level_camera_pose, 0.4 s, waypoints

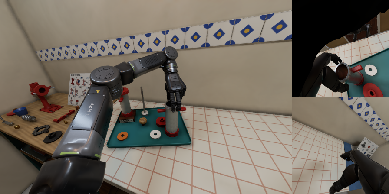R 480 162 62, 0 100 0, 72 0 69, 96, tips 15 -12 123, 21 106 124, 4 106 125, -13 107 122, -28 104 102. L 91 269 430, -1 100 0, -12 0 99, 74, tips 14 -3 125, 24 -92 125, 6 -92 126, -10 -42 57, -22 -42 51. Head 47 21. Camera 1302, -5 46 89, 99 11 0
R620540265500600500572500569096t500500500i500500500m500500500r500500500l500500500 L523567357499600500488500599074t500500500i500500500m500500500r500500500l500500500 E500500

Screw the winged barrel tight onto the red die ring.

R620540266500600500572501569096 L522567357500600500419500559076t500502500m501499500r500503508l501502507 E498500
